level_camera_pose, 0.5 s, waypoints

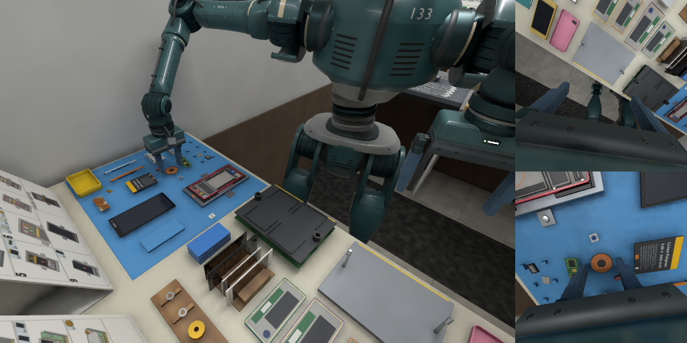R -267 505 656, 0 100 0, -69 0 -72, 52. L 296 260 283, 0 100 0, -92 0 40, 110. Base. Camera 532, 2 62 78, 100 -3 0
R433626414500600500431500428052 L574565321500600500408500540110 B500500500

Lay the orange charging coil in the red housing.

R433629414500600501431500428052
